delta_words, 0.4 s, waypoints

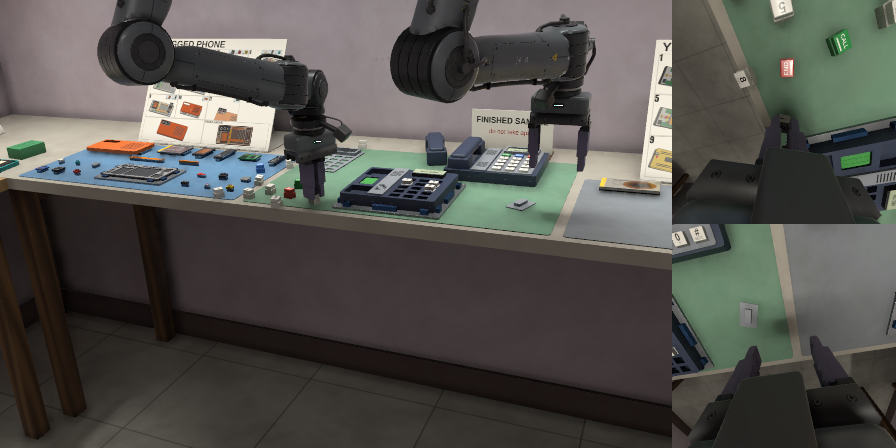R 374 393 1213, 0 100 1, 91 0 -42, 71. L -72 469 1342, 0 100 0, 79 0 62, 13. Base. Camera 494, -2 38 93, 100 6 0

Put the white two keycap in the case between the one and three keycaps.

R right 0 L right 28 up 44 away 1 cw 20 tipleft 1 close 4 B500500500
